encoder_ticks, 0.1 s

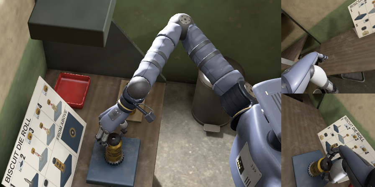R joints 127 66 -119 121 82 -58 41, 498 -243 166, 0 0 -100, 95 31 -1, 53, tips 15 13 124, 24 81 126, 6 81 126, -10 40 66, -21 39 59. L joints 98 60 -63 118 78 -97 54, 488 250 272, 0 0 -100, -100 0 0, 96, tips 15 12 123, 21 -106 124, 4 -106 125, -13 -107 122, -28 -104 102. Torso joints 527. Base. Camera 654 611 1520, -17 -59 -79, -97 24 3
3498,2797,691,3430,2984,1393,2509,53,15,13,124,24,81,126,6,81,126,-10,40,66,-21,39,59,3160,2733,1326,3391,2934,942,2660,96,15,12,123,21,-106,124,4,-106,125,-13,-107,122,-28,-104,102,527,0,0,2048

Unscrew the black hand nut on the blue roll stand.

3436,2741,769,3468,2851,1210,2880,53,15,13,124,23,81,126,6,81,126,-10,40,65,-21,39,59,3159,2734,1326,3392,2934,944,2660,96,15,12,123,21,-106,124,4,-106,125,-13,-107,122,-28,-104,102,527,0,0,2048
